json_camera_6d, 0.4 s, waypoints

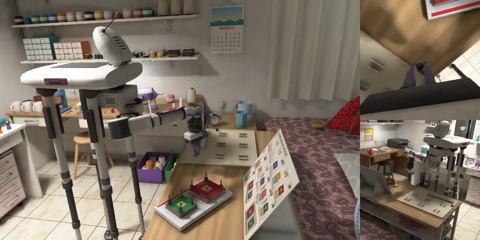R 81 166 1347, 6 94 34, -74 27 -62, 19. Base. Camera 723, -5 -94 -34
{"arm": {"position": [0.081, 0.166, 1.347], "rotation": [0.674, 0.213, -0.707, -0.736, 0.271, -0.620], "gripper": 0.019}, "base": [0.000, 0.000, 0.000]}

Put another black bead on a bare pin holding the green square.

{"arm": {"position": [0.065, 0.205, 1.198], "rotation": [0.674, 0.208, -0.709, -0.737, 0.262, -0.623], "gripper": 0.014}, "base": [0.000, 0.000, 0.000]}
